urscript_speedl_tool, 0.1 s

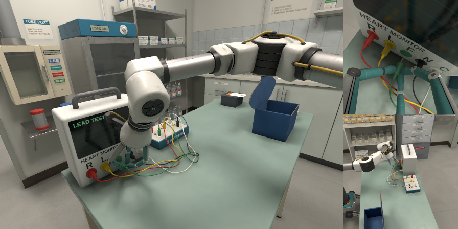R -156 342 455, -35 86 37, 72 0 69, 4, tips 0 -18 198, 4 1 200, -4 2 200. Base. Camera 387, -1 36 93, 100 4 0

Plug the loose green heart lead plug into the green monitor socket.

speedl(in_tool([0.017, 0.004, 0.002, -0.07, 0.00, 0.06]), a=5)
rq_move(214)
set_thumb([0.000, 0.000, 0.000])
set_index([0.000, 0.000, 0.000])
set_middle([0.000, 0.000, 0.000])
set_base([0.000, 0.000, 0.00])
